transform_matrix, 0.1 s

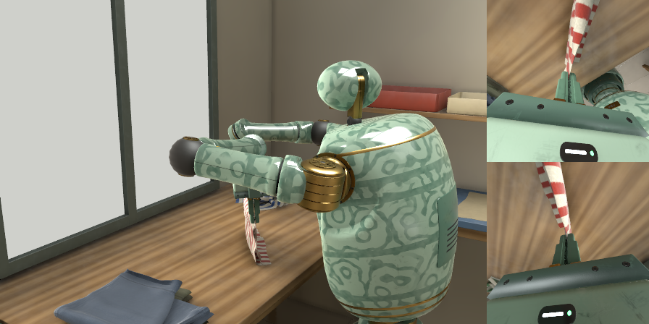R 582 -179 146, -4 -2 -100, 78 63 -5, 2. L 414 27 147, -4 -4 -100, -78 -62 6, 3. Base. Camera -345 1243 685, 53 -81 -25, -84 -55 -1
right matrix: -0.628 0.777 -0.041 0.582 0.778 0.627 -0.024 -0.179 0.007 -0.047 -0.999 0.146; gripper: 0.002
left matrix: 0.623 -0.781 -0.043 0.414 -0.782 -0.622 -0.036 0.027 0.002 0.056 -0.998 0.147; gripper: 0.003
base: 0.000 0.000 0.000

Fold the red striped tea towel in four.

right matrix: -0.628 0.777 -0.052 0.599 0.778 0.626 -0.040 -0.165 0.001 -0.066 -0.998 0.123; gripper: 0.000
left matrix: 0.623 -0.780 -0.058 0.431 -0.782 -0.621 -0.046 0.041 -0.001 0.074 -0.997 0.125; gripper: 0.004
